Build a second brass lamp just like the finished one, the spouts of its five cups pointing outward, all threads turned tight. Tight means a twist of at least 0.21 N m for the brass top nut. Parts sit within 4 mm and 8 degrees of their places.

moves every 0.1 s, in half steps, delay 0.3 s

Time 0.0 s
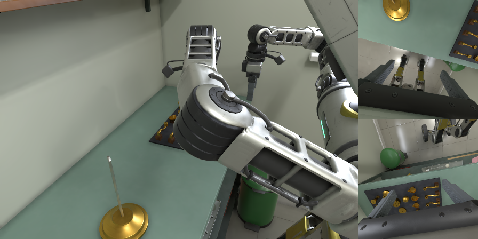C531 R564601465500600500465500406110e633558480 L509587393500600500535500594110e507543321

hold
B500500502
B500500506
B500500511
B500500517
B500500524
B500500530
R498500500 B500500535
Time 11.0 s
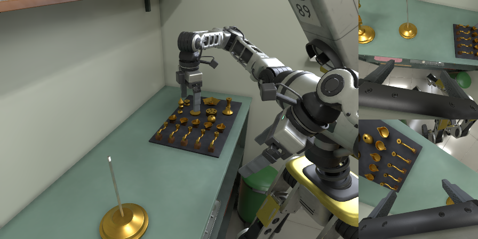C531 R504601448500600500534500406110e547558504 L534586353450582528550500587110e582553269

R501508508500506500500
R504516519500514498500e505532511
R507526527500522496500e511540513
R507530529502524496500e521520513
R508532531502526496500e535488510
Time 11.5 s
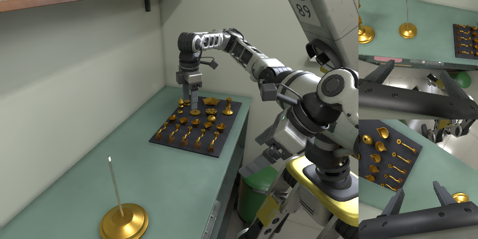C531 R504603449500600500531500405070e547560505 L534586353450582528550500587110e582553269

R511542544501536494500
R515560562499550492500
R517574577499562492500
R519576581499564492500
R519576579499564492500
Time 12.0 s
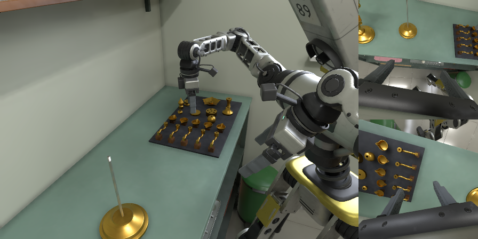C531 R507615461506600500497500400070e559557508 L534586353450582528550500587110e582553269

R517576577497564492500
R517578577497564492500
R517576577495564493500
R518570573495564493500
R517560564495564495500
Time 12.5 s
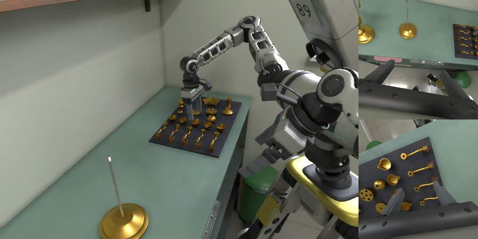C531 R511636482511599491440500420070e567550506 L534586353450582528550500587110e582553269

R516546552495564495500
R516528538492564497500
R515514526492564497500
R516502520492564499500
R516496516492564501500
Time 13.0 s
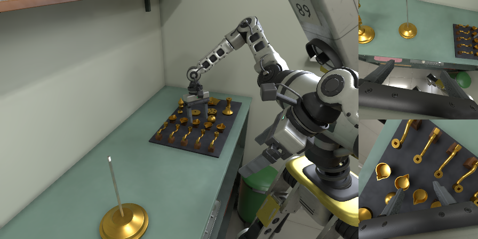C531 R516650497508598480407500463070e567551507 L534586353450582528550500587110e582553269

R516496514492564501500
R516496514490564501500
R516496516492564503500
R514494518492564503500
R516496518491562505500
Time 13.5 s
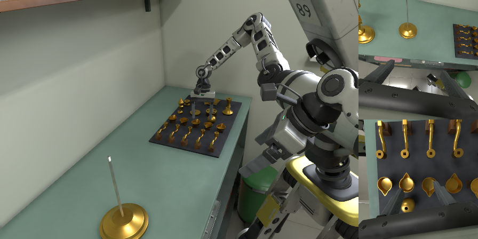C531 R520650502491595471404500529070e575547506 L534586353450582528550500587110e582553269

R516496520493562505500
R514496520495564507500
R514496520495564507500
R516496522495564507500
R517496524497564508500
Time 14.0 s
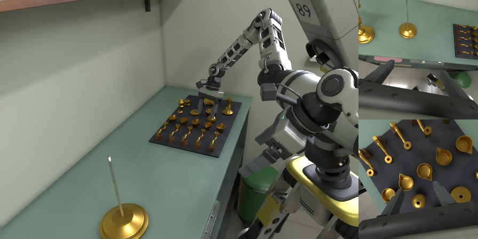C531 R524649508470592476438500578070e585543503 L534586353450582528550500587110e582553269

R517494524497564508500
R517494524499564510500
R519496524501564510500
R519496524501564508500
R521496527501564508500
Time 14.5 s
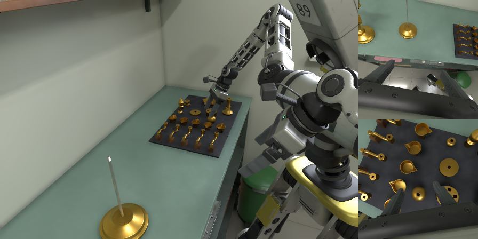C531 R529647514454589497494500600070e592539499 L534586353450582528550500587110e582553269

R521496527503564508500
R523496525505564509500
R523496525505564507500
R525496525505564507500
R525496525507562505500
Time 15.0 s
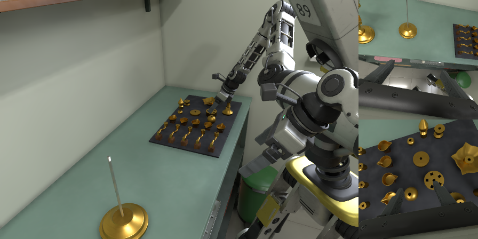C531 R535646521454584528552500585070e592536497 L534586353450582528550500587110e582553269

R527496525507562505500e481506508
R529496524507564505500e480510512
R529496524508564503500e474512513
R530496522510564501500e470514515
R530496520510564501500e472518515
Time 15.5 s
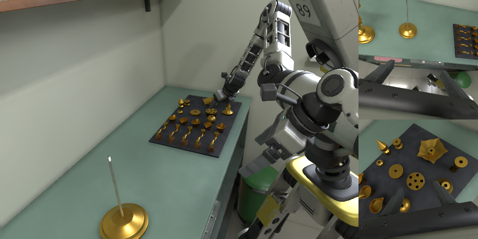C531 R542645527475580555591501540070e587536499 L534586353450582528550500587110e582553269

R532494520508564499500e472518513
R532494518508566499500e474518513
R530496516508564497500e474524515
R531498514508562497500e476526515
R529506511508556497500e476530515
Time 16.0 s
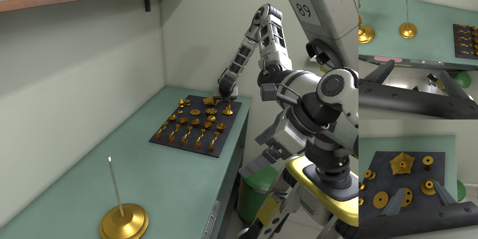C531 R550644533509575565599500487070e581539501 L534586353450582528550500587110e582553269

R523518509506546497500
R515528506502532496500
R510532503502518498500 L500500500
R504528502502508500500
R500520500500504500500
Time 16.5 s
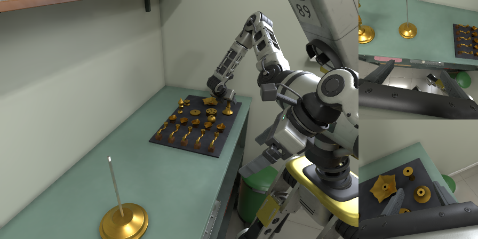C531 R557647536544570556579500438070e573548506 L534586353450582528550500587110e582553269

R500512500
R500504500
hold
hold
R500504500
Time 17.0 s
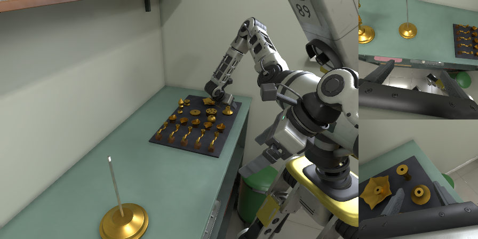C531 R558652536547569555576500435070e570552507 L534586353450582528550500587110e582553269

R500512500
R500522500
R502528500
R502530500
R500528500
R500520500
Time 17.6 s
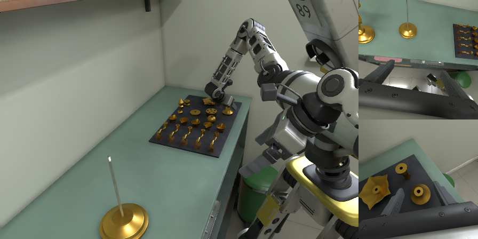C531 R558654536547570555576500435070e568553508 L534586353450582528550500587110e582553269

R500512500
hold
hold
hold
R500500500500500500460
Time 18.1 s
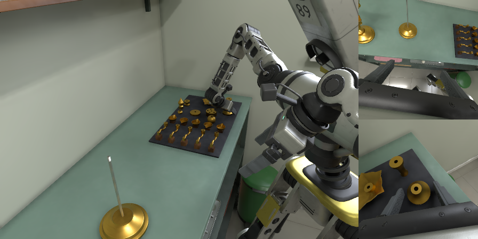C531 R558660536547569555576500435070e565558509 L534586353450582528550500587110e582553269

R500500500500500500460
R500500498500500500460
R500500500500500500490
R500496500500500500490
R500490500500500500490
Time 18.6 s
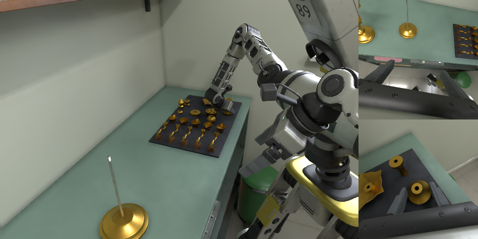C531 R558660536547569555576500435053e565558509 L534586353450582528550500587110e582553269

R496474498500498500500
R489458493500494500500
R474448483502486498500
R453444470502478498500e519482496
R431448456500468498500e514492500
R412454443500458500500
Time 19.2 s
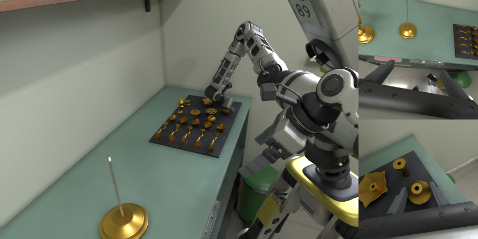C531 R556654535545570556578500438053e568553508 L534586353450582528550500587110e582553269

R403460438502454500500
R399462436502452498500
R399462434502452498500
R397462431502452500500
R397462431502452502500
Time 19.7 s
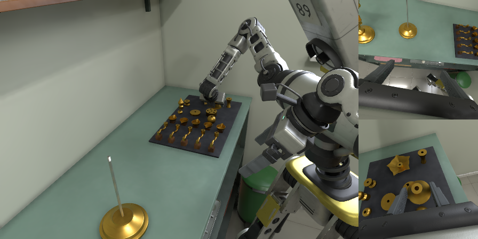C531 R537642523526569568594500465053e568552508 L534586353450582528549500587110e582553269

R397462431502452500500
R398462429502452500500e460550501
R398462429500452500500e460554499
R398460429500452502500
R398460428502452502500
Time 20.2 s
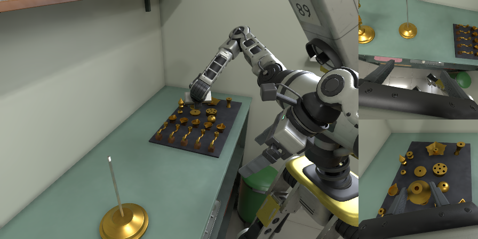C531 R507631502490568573599499514053e556564509 L534586353450582528550500587110e582553269

R404462422502452502500
R413462415502450502500
R426460407502450502500
R444460397502452502500
R457460388500452502500
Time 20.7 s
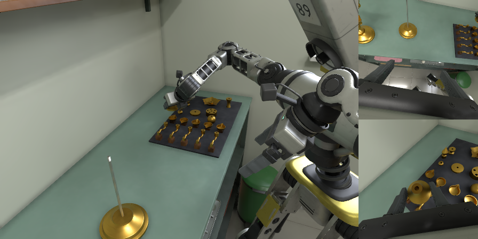C531 R480621482459567562583500556053e543578506 L534586353450582528550500587110e582553269

R466462381500450502500
R472462378502450502500
R474462376502452502500
R474462376500452502500
R474462376500452502500
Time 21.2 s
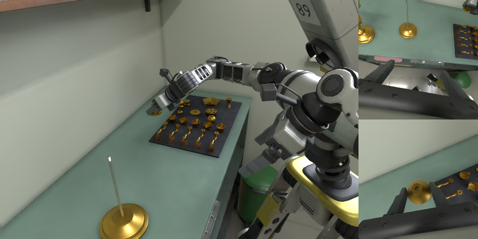C531 R466611453435566537550500587053e529590495 L534586353450582528549500587110e582553269

R476462376500452502500
R476462376500450502500
R478462377498450502500
R478462377498452502500
R478462377500452502500
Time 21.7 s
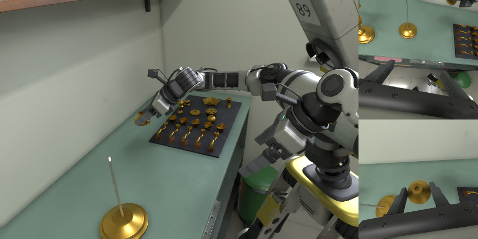C531 R459601419425565506507499600053e514594478 L534586353450582528549500587110e582553269

R480464379500452502500
R481470389498458502500
R479480401498468502500
R477492421498478502500
R480502445498488500500
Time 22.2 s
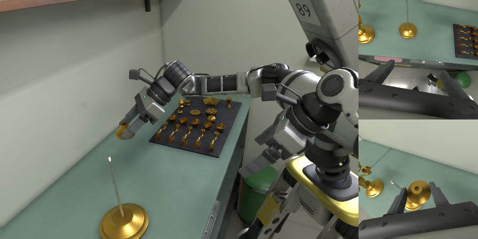C531 R454592389428565475466499594053e506592464 L534586353450582528549500587110e582553269

R486506468498494500500
R490506485
R495504495
hold
hold
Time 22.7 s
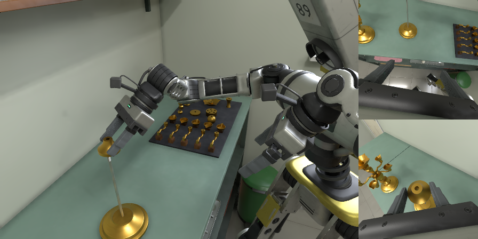C531 R449590370434565462449499586053e502591451 L534586353450582528550500587110e582553269

R502504500
R504510500502500500500
R502516502
R502518502
R502520502
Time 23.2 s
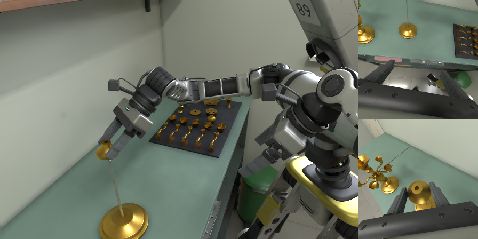C531 R448592369434565462449499586053e502592451 L534586353450582528550500587110e582553269

R504518502
R504518500
R504518500502500496500
hold
R504502502
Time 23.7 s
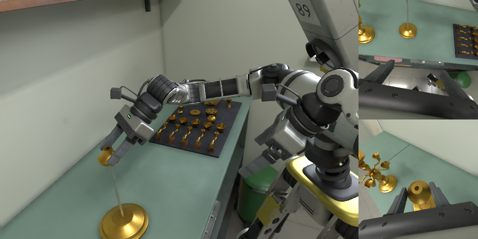C531 R448597369434564462449499586053e503594452 L534586353450582528550500587110e582553269

hold
hold
R504506500500500496500
R504518500503500494500
R502542500505500493500
R502566500503500492500
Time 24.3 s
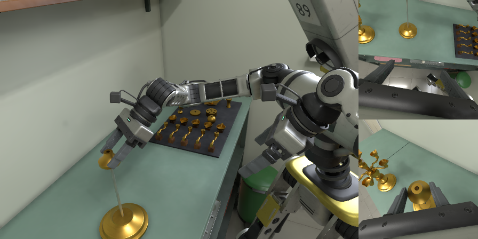C531 R448599369435566462449499586053e503595452 L534586353450582528550500587110e582553269

R502584500
R502594500500500500500
R502598500
R502598500
R502598502
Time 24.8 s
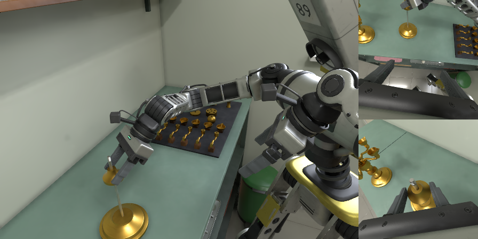C531 R448616369438570464449500586053e505600453 L534586353450582528550500587110e582553269

R502596500
R502586500
R502572500
R502546500
R502522500
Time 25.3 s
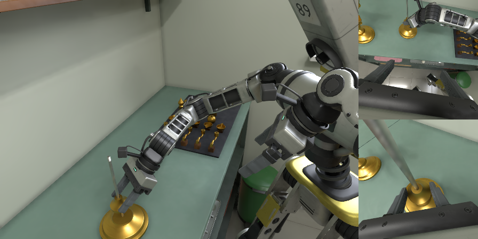C531 R448643369438570464449499586053e510611455 L534586353450582528550500587110e582553269

R502506502
hold
hold
R500498500500500498517
hold
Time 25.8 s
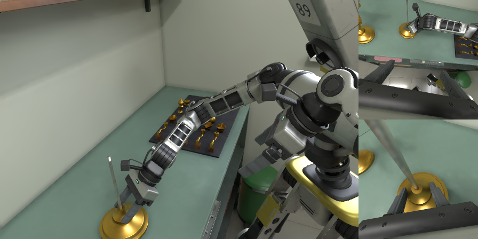C531 R448652369438569464449499586053e513615455 L534586353450582528550500587110e582553269

hold
hold
R502500502
R507498505
R515492510
R528482517
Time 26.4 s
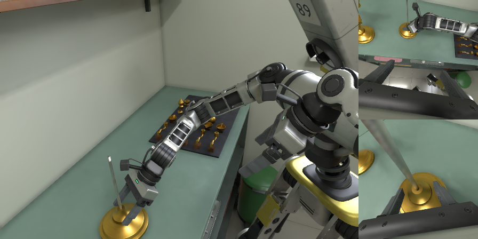C531 R448652369438570464449500586070e512615455 L534586353450582528550500587110e582553269

R541472527
R549466546
R549458562500500502500
R532440574496498514500
R512420582493496525500
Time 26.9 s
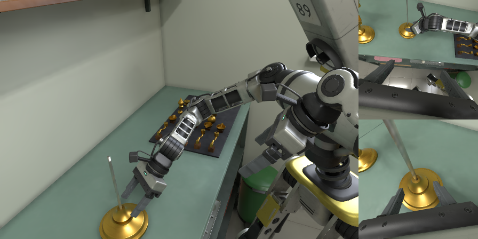C531 R457646376438570464449500586070e515613464 L534586353450582528550500587110e582553269

R502402585490496535500
R498390584487494543500
R502386585491488545500
R512390586499484544500
R523406591511484540500
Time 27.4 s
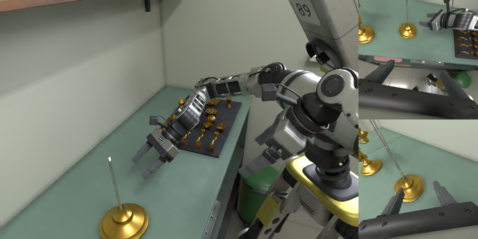C531 R461623398424549457447493585070e526601489 L534586353450582528550500587110e582553269

R529428598522486533500
R534454607533486524500
R539480617541488513500
R545512634551494496500
R549536647552500482500
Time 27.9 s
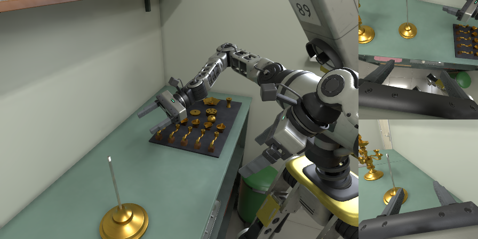C531 R466602420418529450443467575070e546575507 L534586353450582528550500587110e582553269

R543522632524504485500
R535496613491506493500
R532498606474508497500
R534514605472510495500
R536528605477510491500e553524496
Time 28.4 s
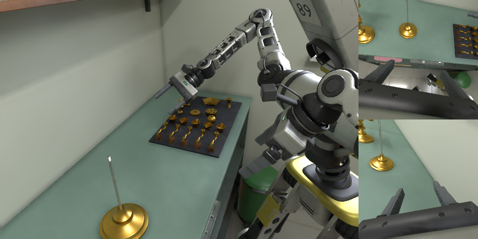C531 R479604457422547459438450561070e582545504 L534586353450582528550500587110e582553269

R539538611484508486500e531508494
R543548614488508482500e519498494
R549558615491508477500e502496498
R555566617493510471500e488492501
R558570620496510469500e475494505
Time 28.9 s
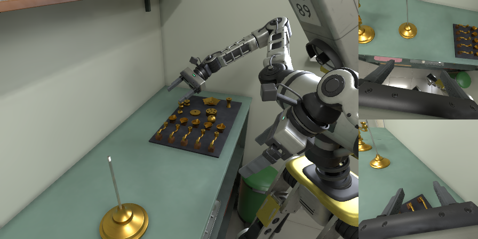C531 R490612487423546456440469574070e596552504 L534586353450582528550500587110e582553269

R560572624494514467500
R558570624494518467500
R549568611493522471500
R538566591493520477500
R521564559495512487500
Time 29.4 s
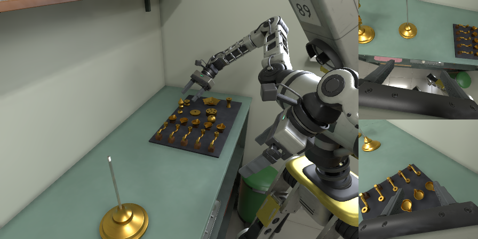C531 R506630520434564461443492582070e589552506 L534586353450582528550500587110e582553269

R509562529
R503556510502502500500
R500546502
R500532500
R500518500
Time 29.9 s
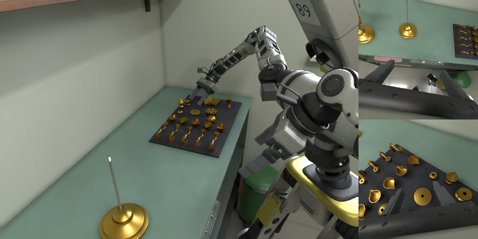C531 R512645534437569464451501587070e582561510 L534586353450582528550500587110e582553269

R500508500
hold
hold
R500504500
R502510502
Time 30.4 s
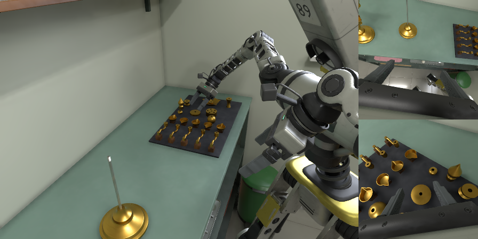C531 R512652534437569465451500587070e580566511 L534586353450582528550500587110e582553269

R502520502
R502530502
R502532500
R502528500
R500520500
R500512500
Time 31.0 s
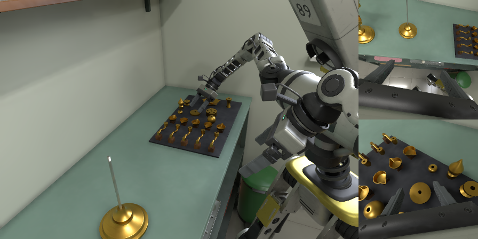C531 R512656534437569465451500587070e579569511 L534586353450582528550500587110e582553269

hold
hold
R500500500
hold
R500500500500500500460
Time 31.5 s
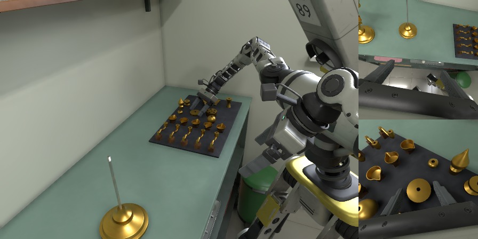C531 R513660534437569465451500587070e578572512 L534586353450582528550500587110e582553269

R500500500500500500460
R500500500500500500460
R500500500500500500490
R500498500500500500490
R500492500500500500490
R498484498
R497470494500498500500
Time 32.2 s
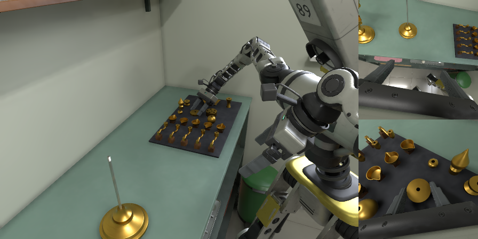C531 R513660534437570465451500587054e578572512 L534586353450582528550500587110e582553269

R490456483500496500500
R480450463500494502500
R471450442500488502500
R457456420500484502500
R449464405498482502500
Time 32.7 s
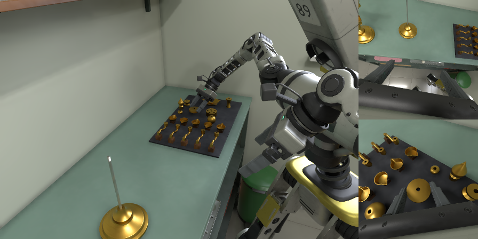C531 R511653532438570464450499586054e580567511 L534586353450582528550500587110e582553269

R443468399498480502500
R444468397500478502500
R444468397500478504500
R446468397500480504500
R446468397500480502500
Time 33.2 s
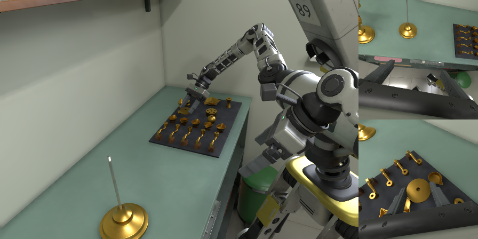C531 R498643508444569455436499577054e579558509 L534586353450582528549500587110e582553269

R446468397500480502500
R444470397500478502500
R443470399500478502500
R445468399498480502500
R446466397498480504500
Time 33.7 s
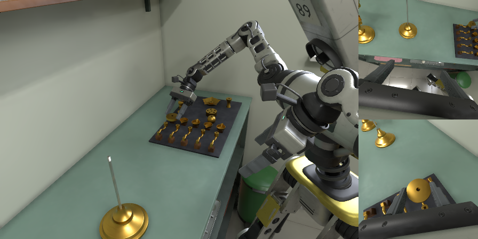C531 R483635480452568445423497563054e569555509 L534586353450582528549500587110e582553269

R446466397498480504500
R446468397500480504500
R449468403500480504500
R452470414498482504500
R453468418498486502500
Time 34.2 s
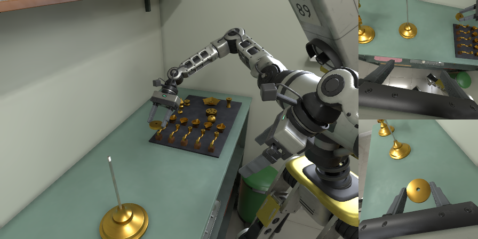C531 R467627449465567435411496545054e550564507 L534586353450582528549500587110e582553269

R454464412498486502500
R459456401500486504500
R472450394500488504500
R484442395500494502500
R492438398498496500500
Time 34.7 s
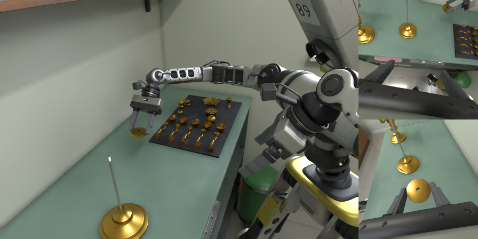C531 R455618425474566430405495531054e532597496 L534586353450582528549500587110e582553269

R498436399
R500434399500498502500
R500436399500498502500
R498438401
R495450407498498500500
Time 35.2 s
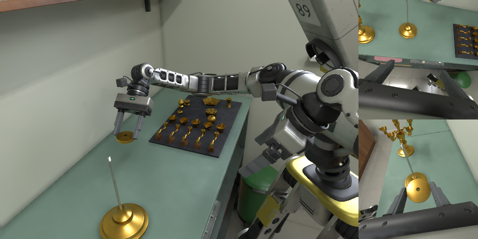C531 R452604400477566429404495527054e518599481 L534586353450582528549500587110e582553269

R494464417
R492482433500498502500
R490496450
R490504469
R494504483498500500500
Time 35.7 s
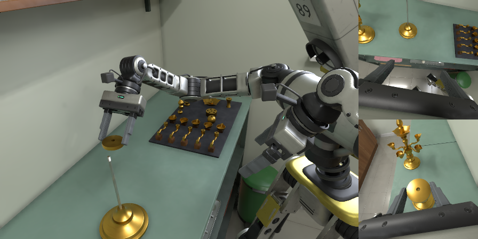C531 R451591375478566429403495525054e505593461 L534586353450582528549500587110e582553269

R499502494
R500500500
hold
hold
R500504502
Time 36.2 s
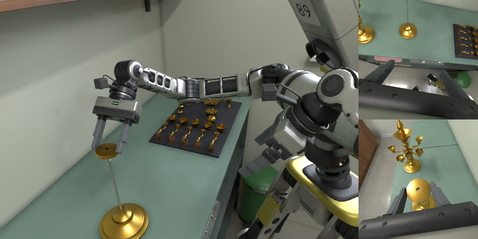C531 R449592369478566428403495525054e503593454 L534586353450582528550500587110e582553269

R500510504498500502500
R502516504
R502520502
R502520500
R502520500
R502518502
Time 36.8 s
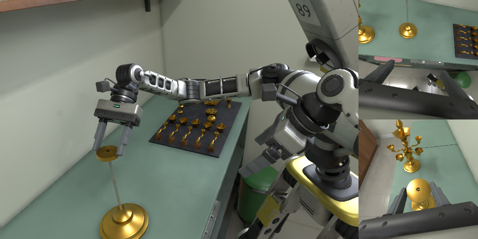C531 R449595369477565428403494525054e504595456 L534586353450582528550500587110e582553269

R502516502502500498500
R502510502
hold
hold
R502508502502500496500
